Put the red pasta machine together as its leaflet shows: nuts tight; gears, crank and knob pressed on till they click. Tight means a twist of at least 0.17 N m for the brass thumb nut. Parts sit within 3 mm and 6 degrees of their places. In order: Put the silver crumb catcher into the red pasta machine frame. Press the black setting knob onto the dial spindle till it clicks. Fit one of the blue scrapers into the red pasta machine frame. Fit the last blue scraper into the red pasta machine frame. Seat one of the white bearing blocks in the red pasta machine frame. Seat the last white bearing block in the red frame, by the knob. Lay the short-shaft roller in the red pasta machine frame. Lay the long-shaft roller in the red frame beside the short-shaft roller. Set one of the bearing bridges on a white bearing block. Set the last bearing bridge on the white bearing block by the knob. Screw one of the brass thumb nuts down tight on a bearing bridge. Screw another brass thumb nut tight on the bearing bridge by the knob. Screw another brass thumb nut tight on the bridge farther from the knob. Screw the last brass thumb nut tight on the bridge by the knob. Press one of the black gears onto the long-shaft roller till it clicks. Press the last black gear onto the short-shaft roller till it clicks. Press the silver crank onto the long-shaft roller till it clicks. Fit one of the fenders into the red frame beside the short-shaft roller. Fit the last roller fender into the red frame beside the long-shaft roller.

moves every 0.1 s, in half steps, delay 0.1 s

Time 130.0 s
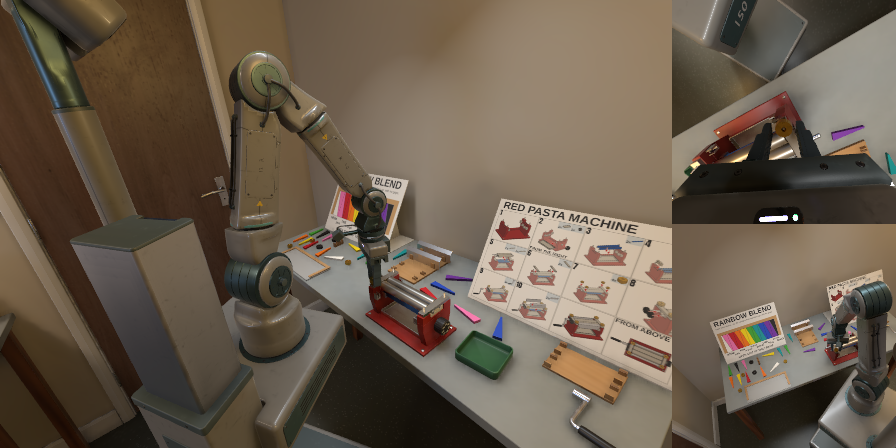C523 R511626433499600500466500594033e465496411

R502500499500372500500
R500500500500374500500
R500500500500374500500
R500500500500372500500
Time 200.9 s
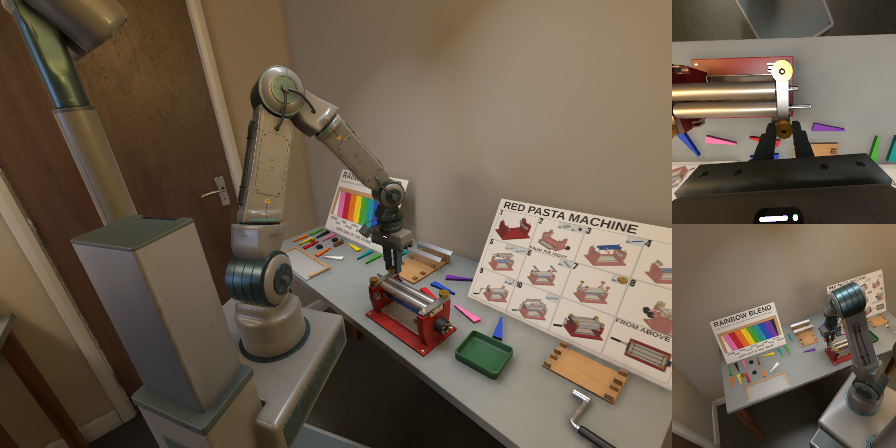C523 R526626445501600499444501583022e469502427

R497498499500628500500
R498498501498628501500e476516542
R498498501498628501500
R496498502498626501500
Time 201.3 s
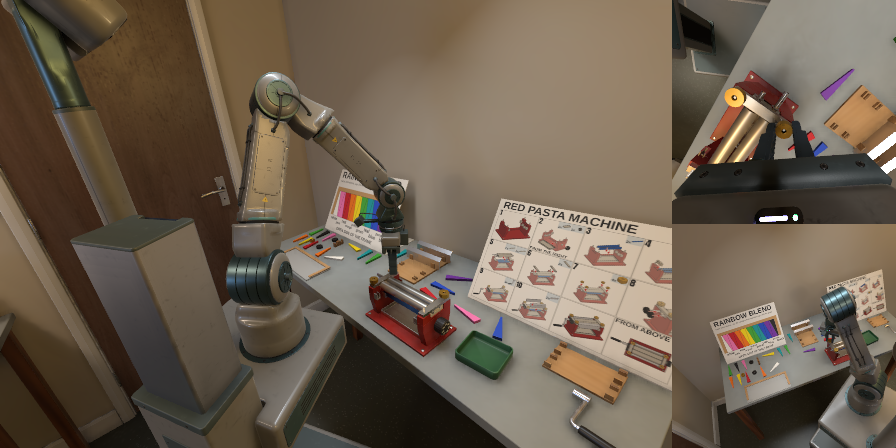C523 R526626444500600499530501595022e466504434

R496498502500626500500
R496498502498626501500e471528556
R496498502498626501500
R497498504498626501500
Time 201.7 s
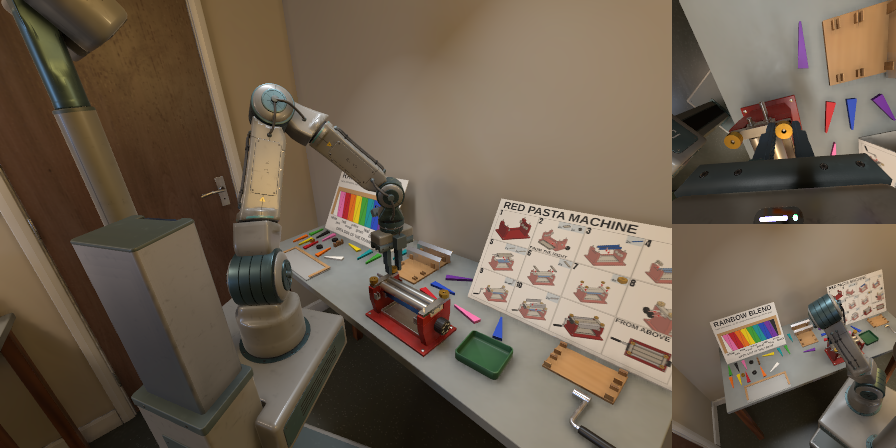C523 R526626444499600499593501536023e461509444

R497498504500628500500
R497498504500620500500
R497498504500578500500
hold
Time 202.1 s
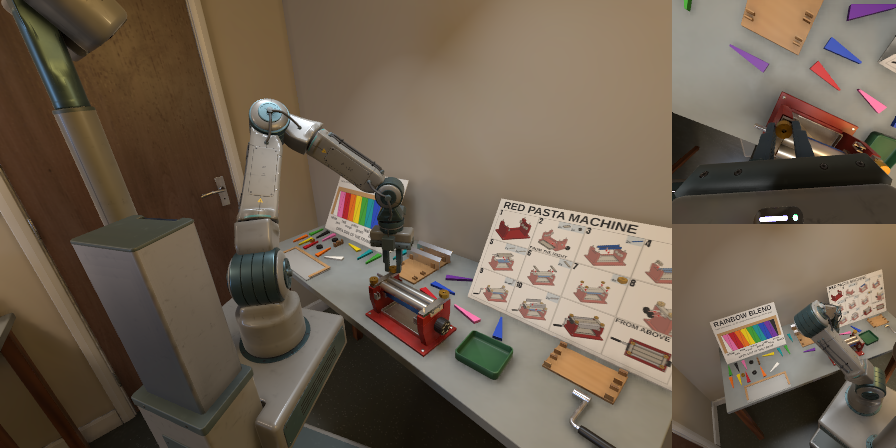C523 R526626444499600500589501453022e456516455

hold
hold
R497498504501450502510e507486483
R497498504501400502500
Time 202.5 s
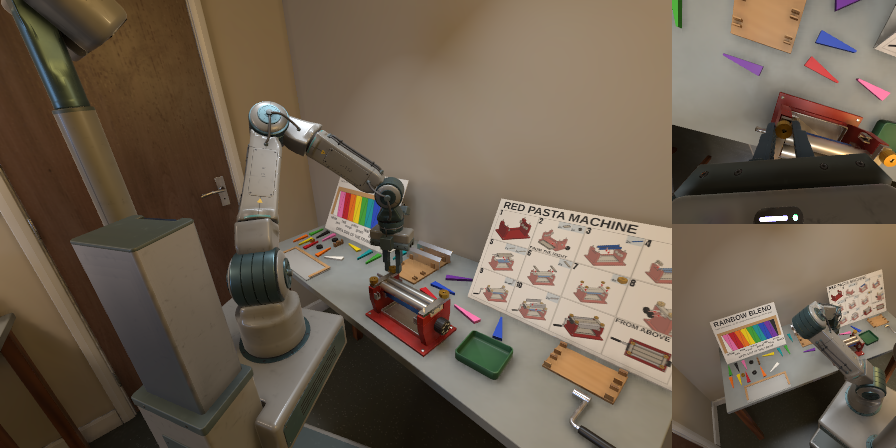C523 R526626444499600500587501450022e455518456

R497498504501372502500
R501500497500370500500
R503500496500372500500
R501500497500374500500
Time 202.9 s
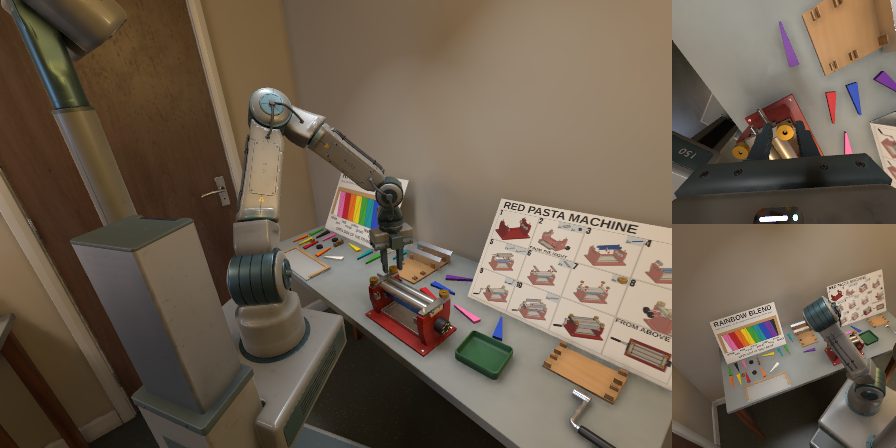C523 R526626445499600499594501535032e459511447

R501500497500372500500
R502500499501372502500e523478456
R502498499501374502500
R500500500500374500500
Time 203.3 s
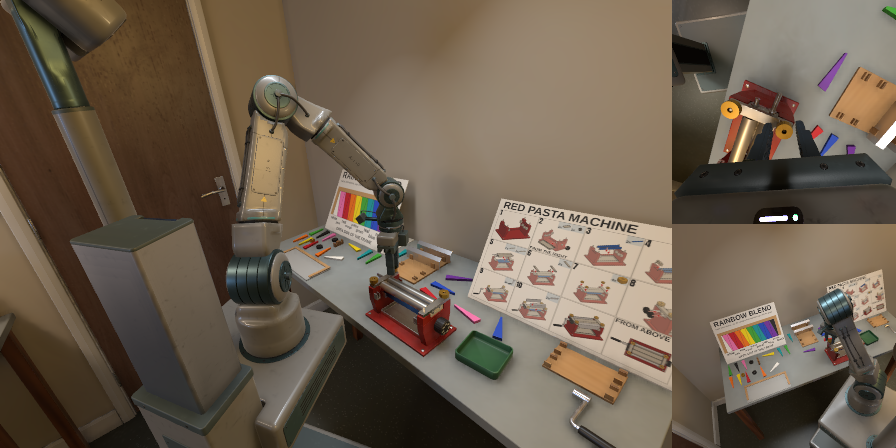C523 R526626445500600498542501591032e464505437

R500500500502372499500
R500500500500372500500
R500500500501374502500
R500500500501374502500
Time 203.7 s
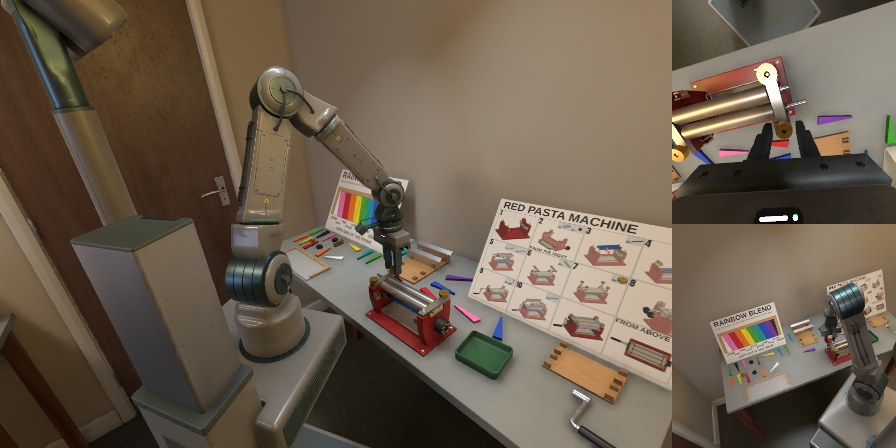C523 R526626445501600499445502583032e469502428

R500498500500372500500
R500498500500372500500e509494478
R498500501500374500500
R501500502500374500500
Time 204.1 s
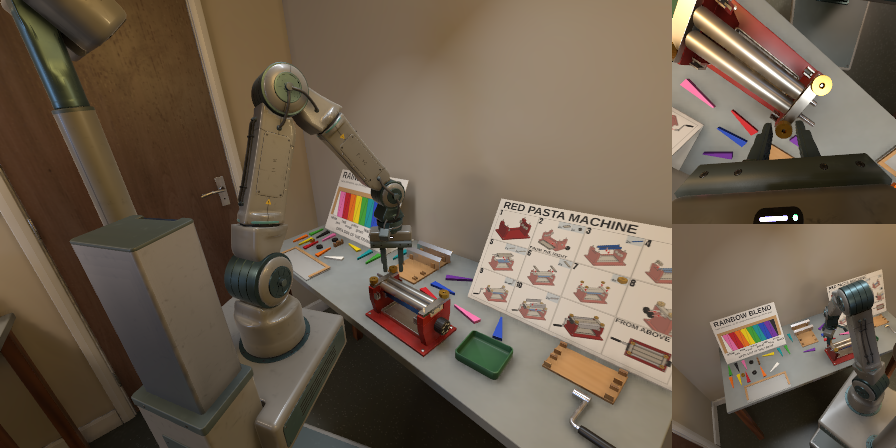C523 R526626445501600500400501509032e472501422

R500500500500372500500
R500500500501372502500
R500500500501374502500
R500500500501374502500
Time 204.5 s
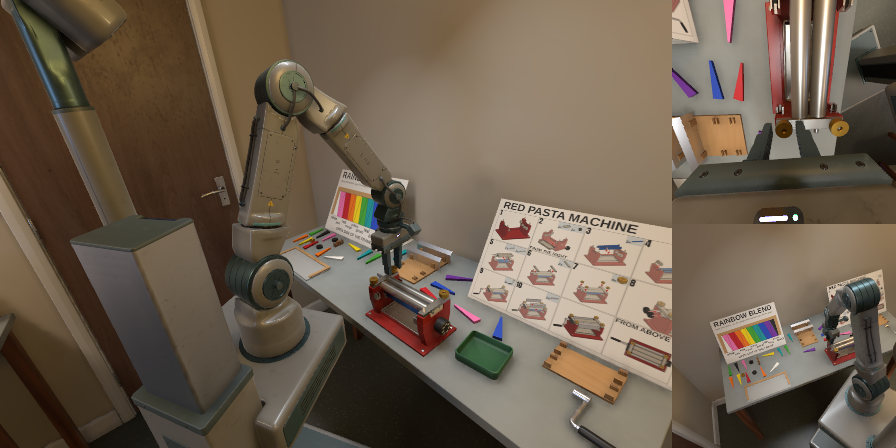C523 R526626445500600501431501428032e475500418

R499500498502372499500
R500500500502380499467
R500500500500424500500
R500500500500480500500
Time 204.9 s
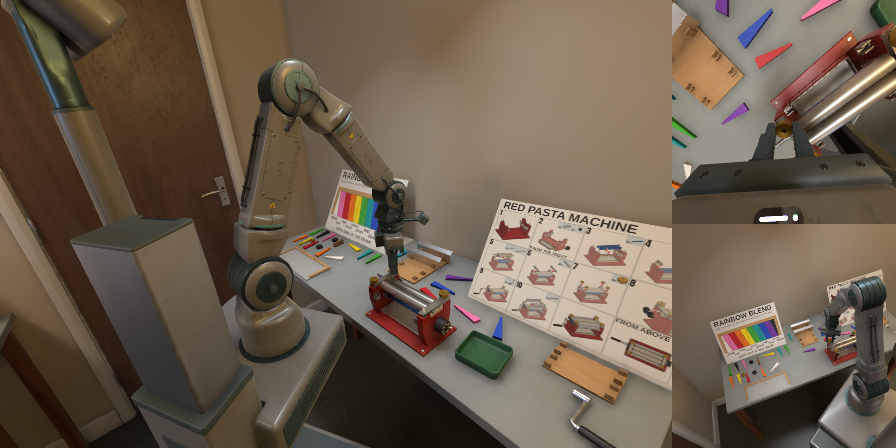C523 R526626445500600501509501400023e478500414

R500500500500546500500
R501500502500596500500
R501500502500622500500e484500523
R500500500500628500500
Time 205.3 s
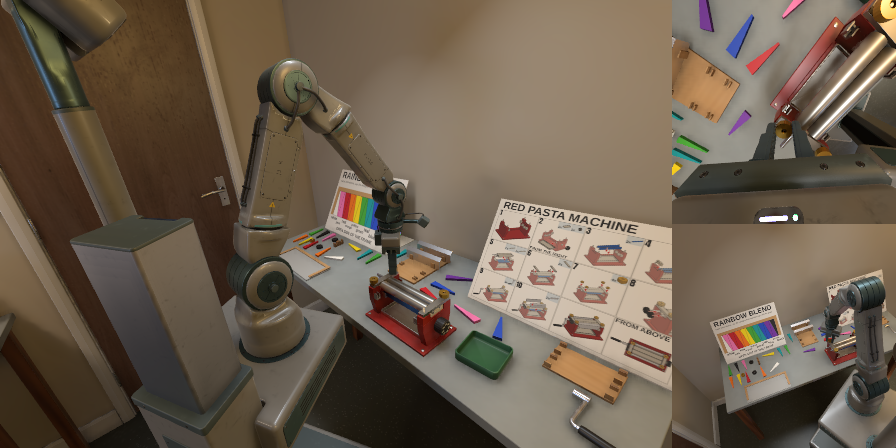C523 R526626445500600501470501405022e477500414

R500500500500628500500
R500500500500628500500
R500500500499626498500
R500500500497626499500
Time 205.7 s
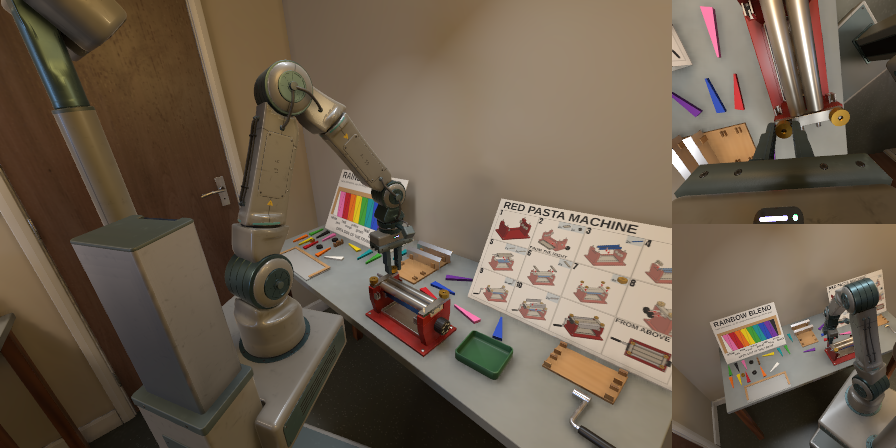C523 R526626445501600501407501464022e474500419

R500500500500628500500
R500500500500628500500
R500498500500628500500e481506531
R499498498500626500500
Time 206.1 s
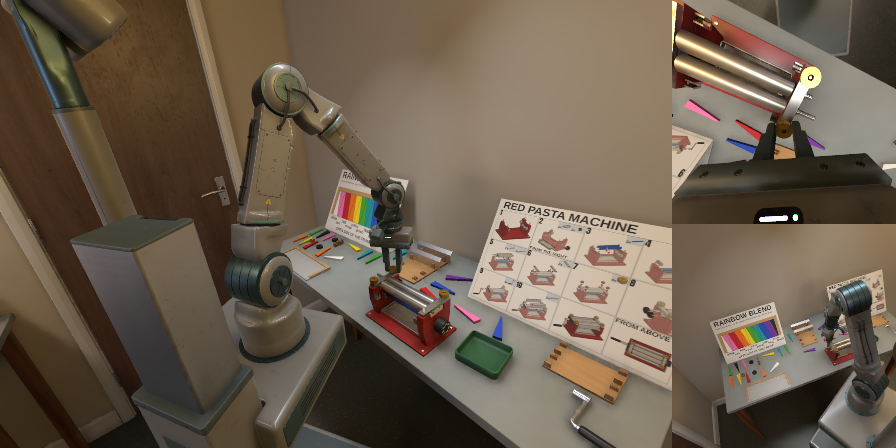C523 R526626445501600500414501551022e471501423

R497498499500626500500
R497498499500628500500
R497498499498628501500e478514542
R498498501498626501500
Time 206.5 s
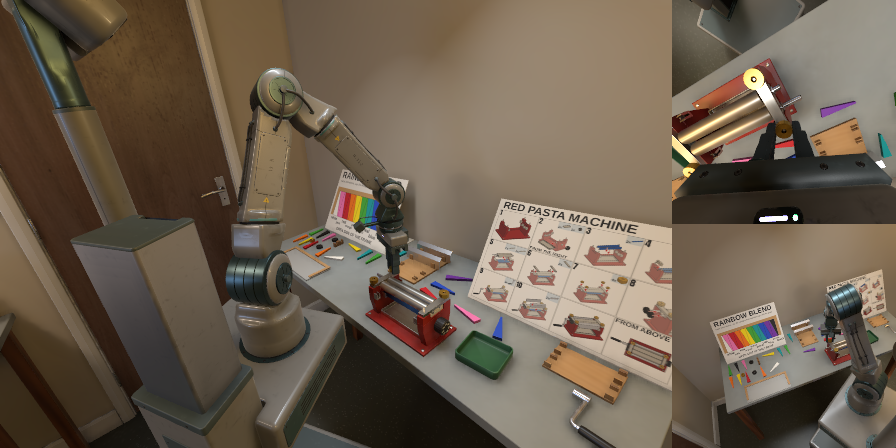C523 R526626445501600499486501599022e468503430

R498498501498626501500
R498498501498628501500
R496498502497628499500
R496498502497626499500e471528556
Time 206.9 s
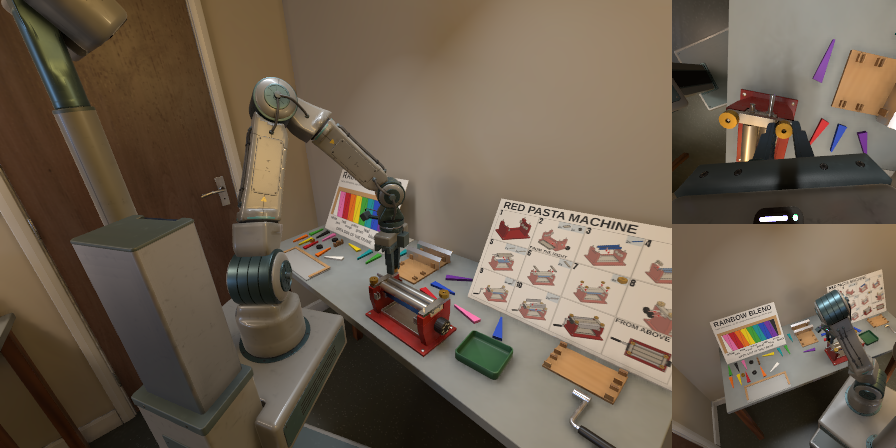C523 R526626444499600499569501572022e464506439

R496498502500626500500
R496498502500626500500
R496498502500626500500
R497498504500618500500e476544556
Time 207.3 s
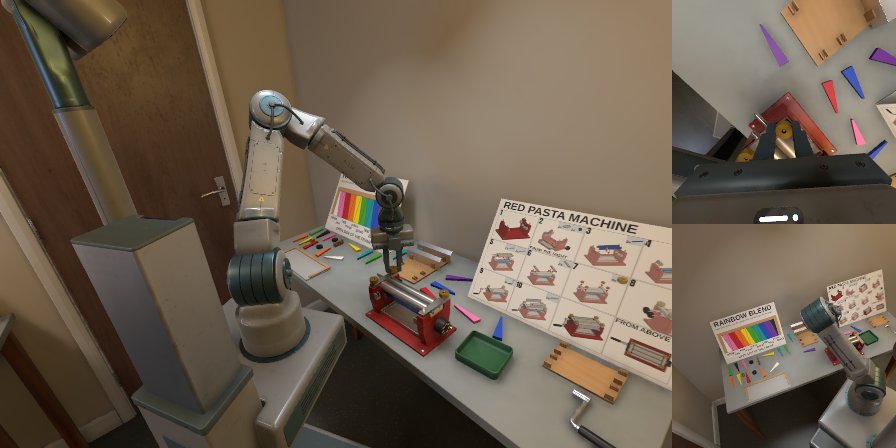C523 R526626444499600500600501492022e458512449

R497498504500578500500
R497498504500532500500
hold
hold
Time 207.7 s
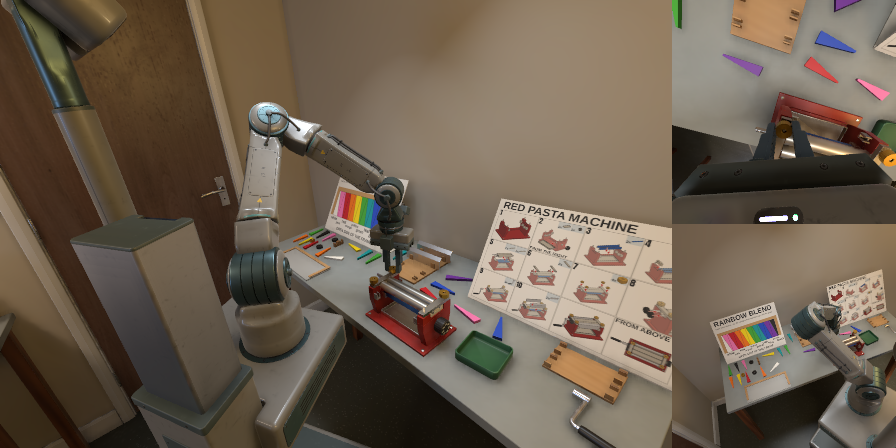C523 R526626444499600500586501448022e455518457

R496498502501448502511
R496498502501398502500
R498498501501372502500
R502500499500372500500
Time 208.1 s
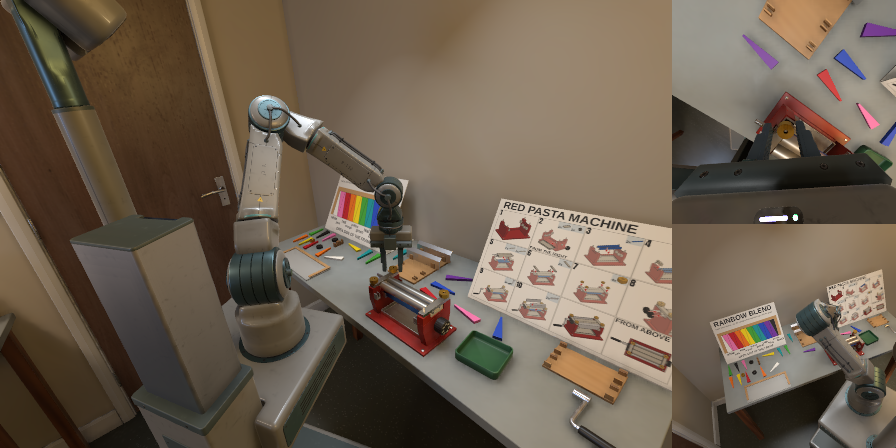C523 R525626445499600500599501490033e457515453

R502500499500372500500
R501500497500374500500
R501500497501374502500
R501500497501372502500e521480457
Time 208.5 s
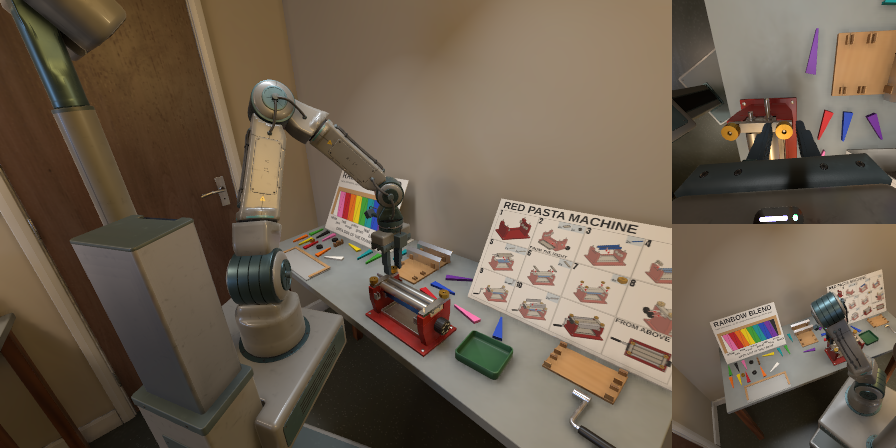C523 R526626445500600499570501572033e462507441

R500500500500372500500
R500500500500374500500
R500500500500374500500
R502498499500372500500
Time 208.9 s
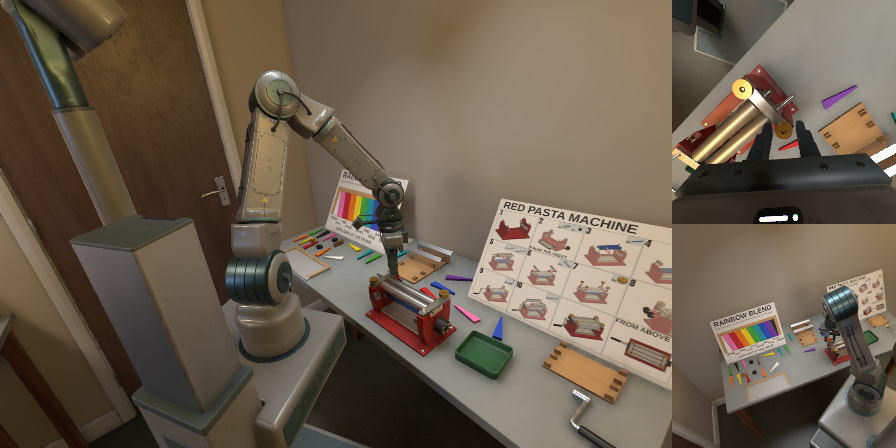C523 R526626445501600499487501599033e466504433

R500500500500372500500
R500500500501374502500
R500500500501374502500
R500498500500372500500
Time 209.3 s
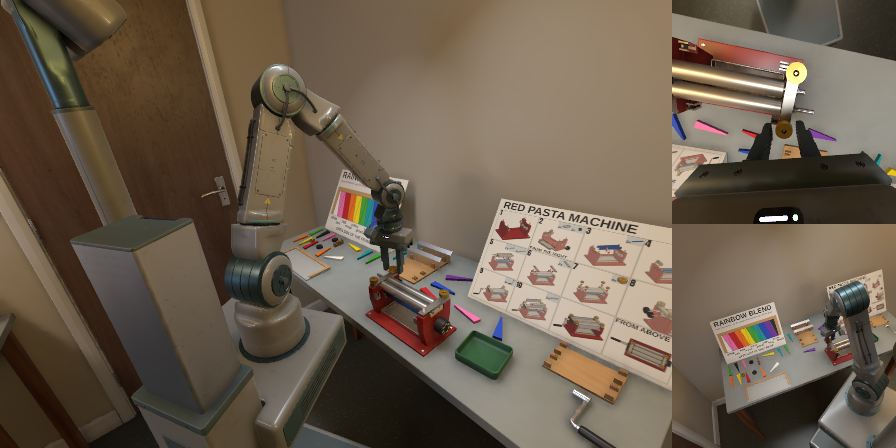C523 R526626445501600500414501552033e471501425

R498500501500372500500
R499500503500374500500
R500500500501374502500e512498483
R500500500501372502500
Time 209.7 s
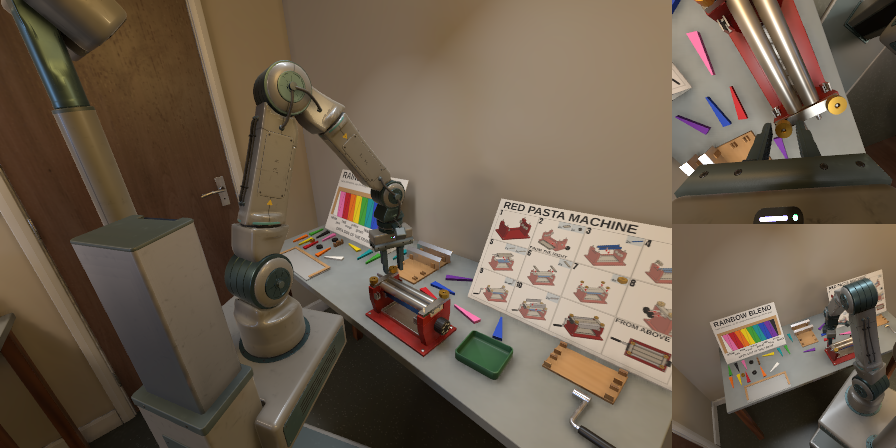C523 R526626445501600501406501465033e474500419

R500500500500372500500
R500500500502374499500
R499500498500374500500
R499500498501380502467
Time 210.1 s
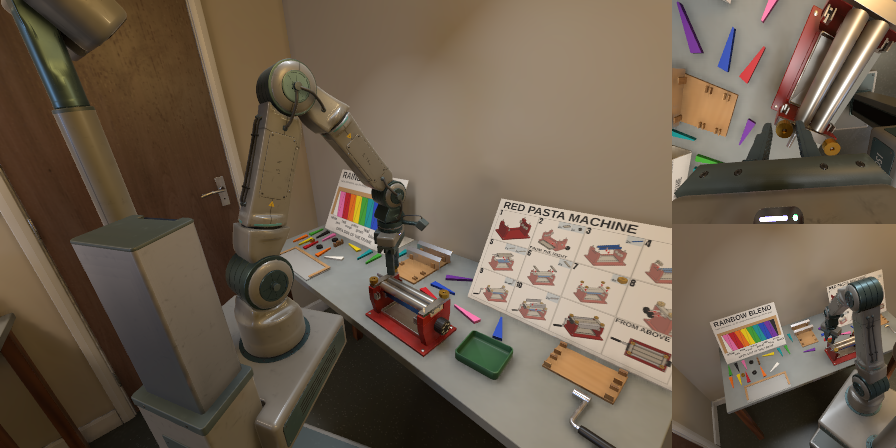C523 R526626445500600501469501405033e476500416

R500500500501422502500
R500500500500478500500
R501500502499544498500
R501500502500592500500
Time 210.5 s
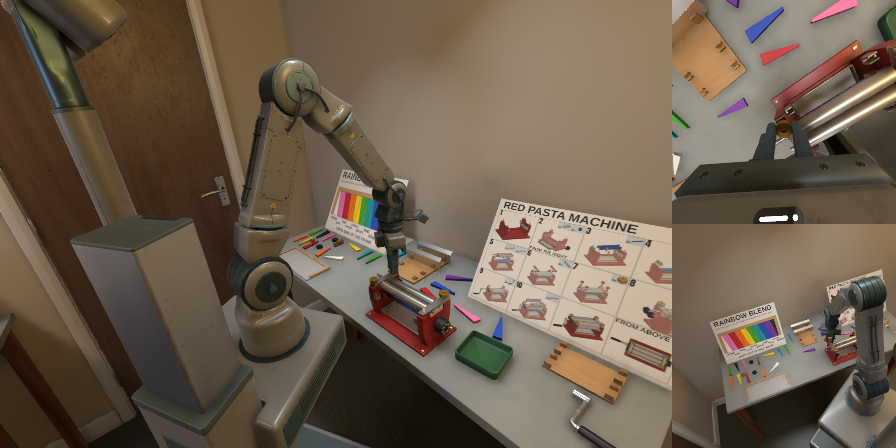C523 R526626445499600501509501400022e478500413

R501500502500618500500
R501500502499622498500
R500500500499622498500e482500522
R500500500499620498500
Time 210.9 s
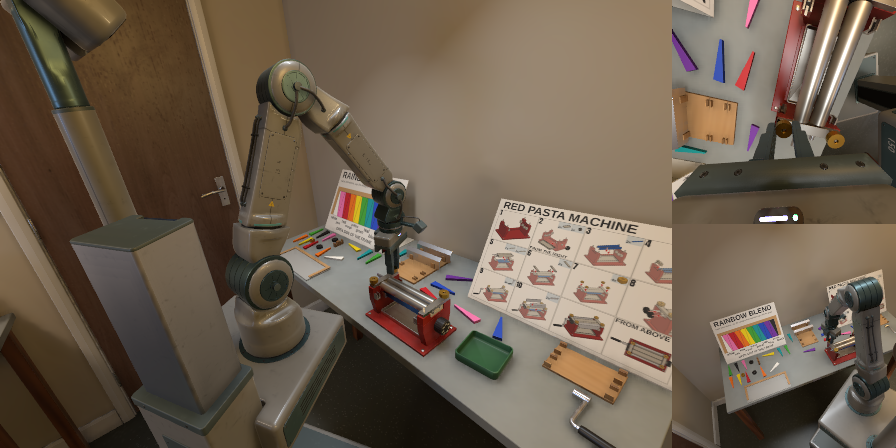C523 R526626445500600501435501424022e476500416

R500500500500620500500
R500500500500620500500
R500498500499622498500
R499498498499622498500
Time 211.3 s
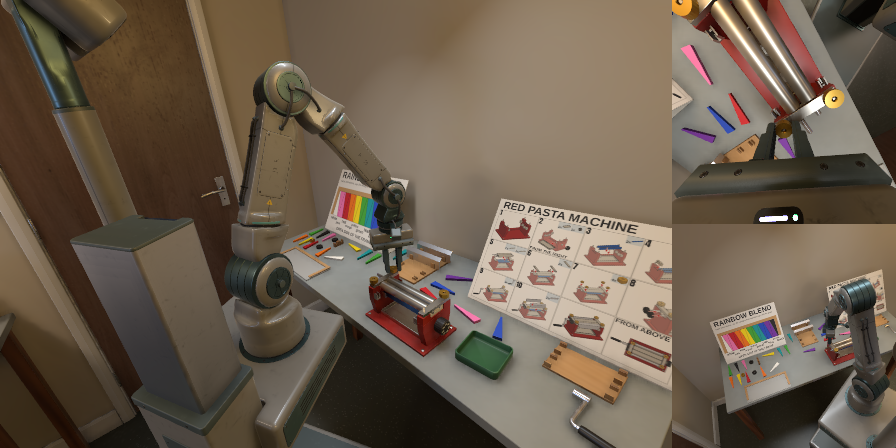C523 R526626445501600501400501499022e473500420

R499498498499622498500e481506529
R499498498500620500500
R499498498500620500500
R497498499498620501500
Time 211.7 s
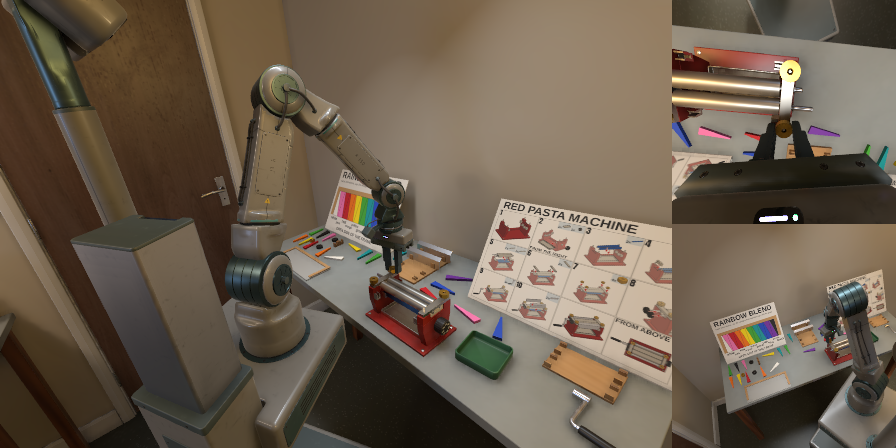C523 R526626445501600500434501575022e470502426

R497498499498622501500
R497498499498622501500e478514542
R497498499498622501500
R496498502498620501500
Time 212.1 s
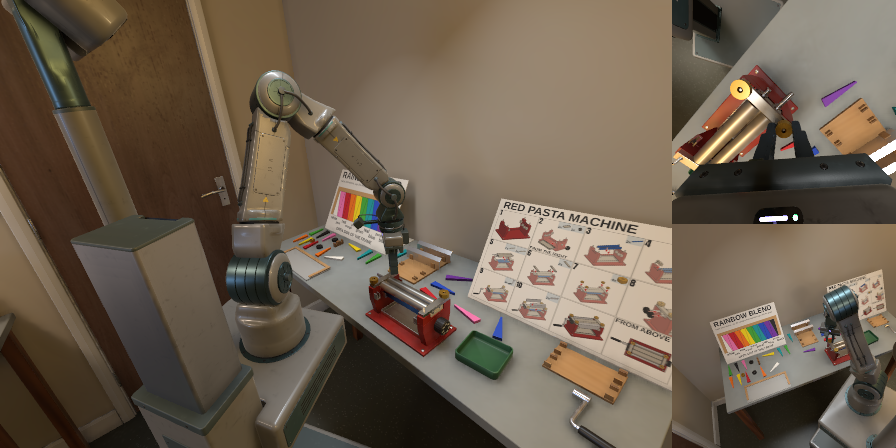C523 R526626445500600499514501599022e467504432

R496498502498620501500
R496498502498620501500
R496498502498622501500
R496498502500622500500e473532555
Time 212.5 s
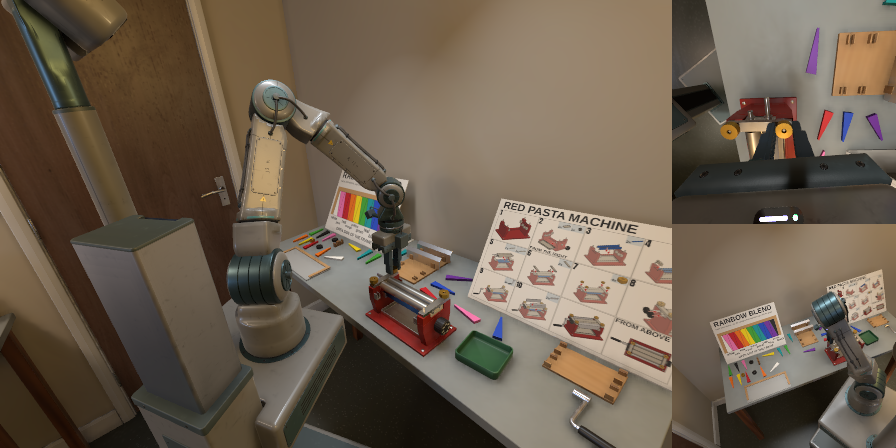C523 R526626445499600499583501556023e462507441

R498500501498622501500
R499500498498614501500
R499500498498576501500
R496500497500532500500
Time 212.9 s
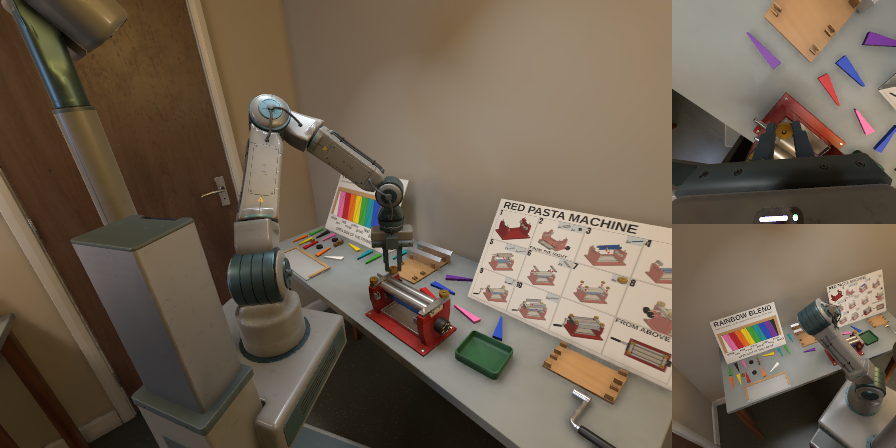C523 R526626445499600500598501478023e457514452

hold
hold
R497500499499528503500
R497500499499554503500
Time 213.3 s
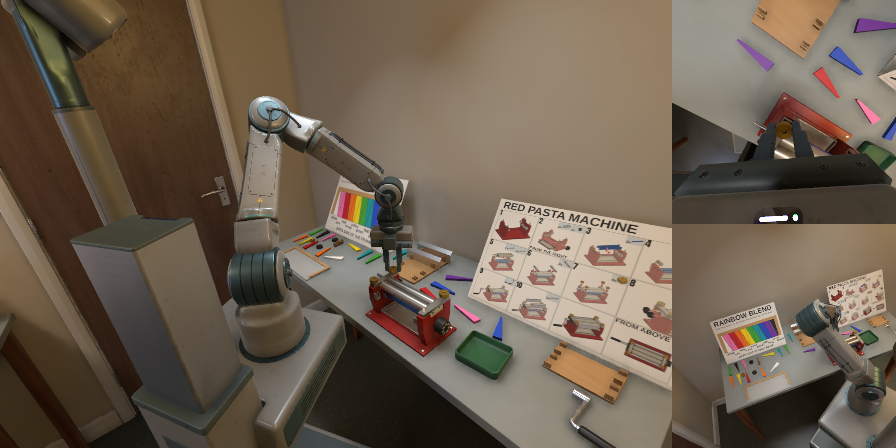C523 R526626445500600500596500471022e456515453

R497500499501544502500
R497502499500520500500
hold
hold
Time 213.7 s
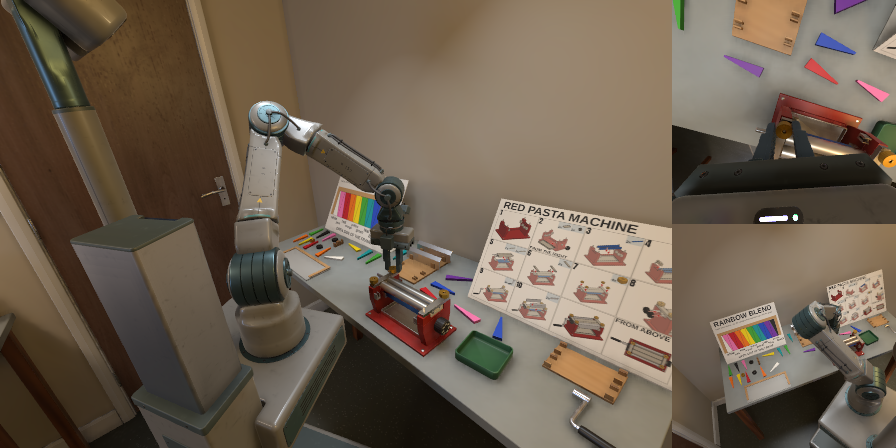C523 R526626445499600501585501448023e455518456

R496502500499498503510
hold
R500500500500500500500
hold
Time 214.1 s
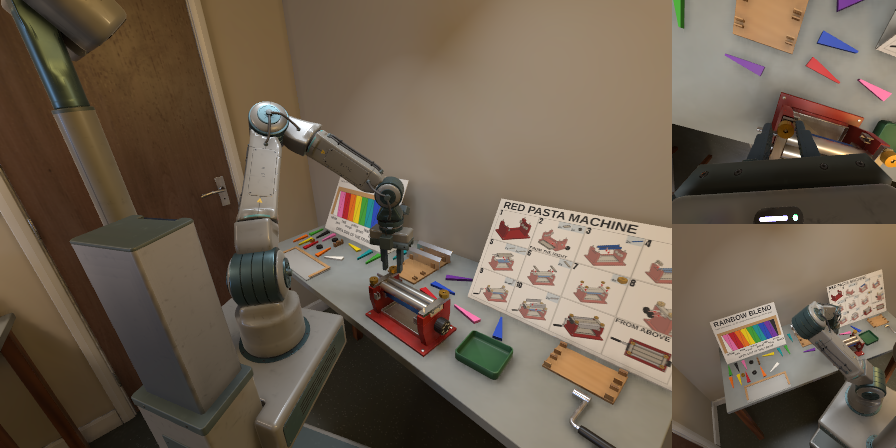C523 R526626445498600500586501449032e455518457

hold
hold
R499484498
R498470501
R491462513500496500500
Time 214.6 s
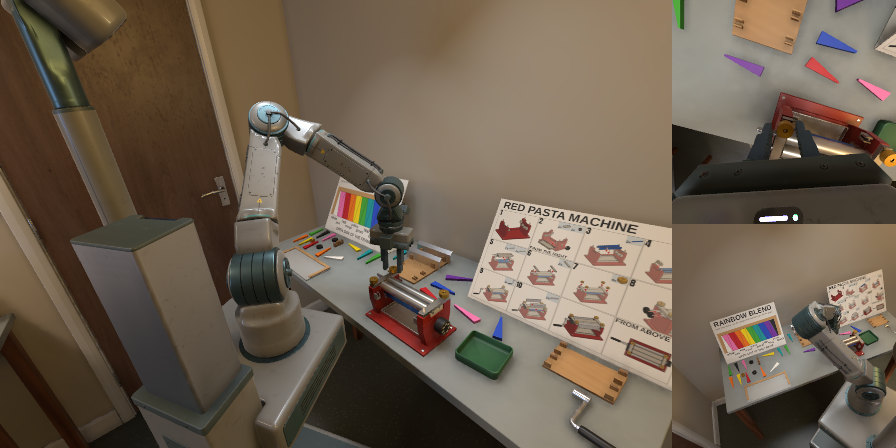C523 R526625445499600500585501448032e455517456

R481464534500490500500
R459466568500480500500
R441470599500472500503
R429482620500466500500
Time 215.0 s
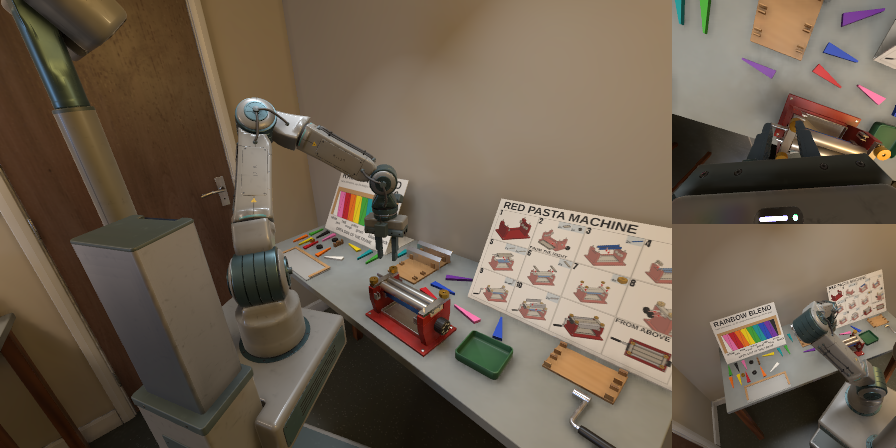C523 R523618449499600501588501452032e447515453

R424494625498466501500e433516508
R426504624500466500500e441524515
R425510626500466500500e450526517
R427514626502466499500e459526517
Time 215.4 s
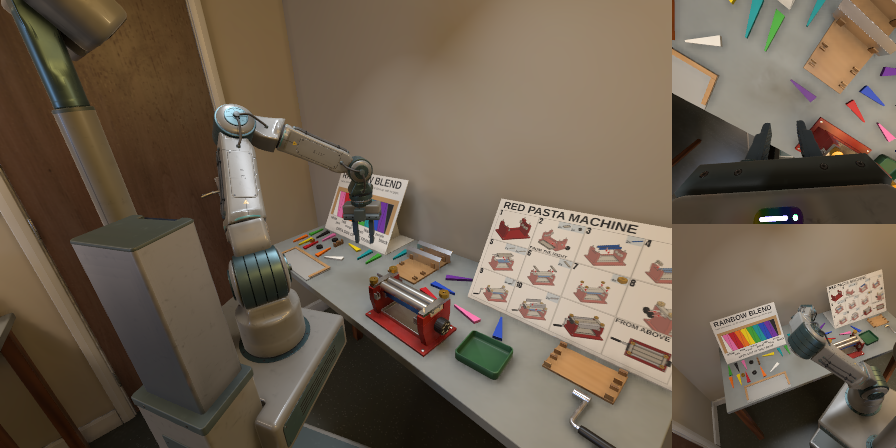C523 R506615476499600499597501476035e432517454

R426518624500466500500e466532523
R426520624501466502500e471536527
R426522624503464501500e477540531
R426524624503466501500
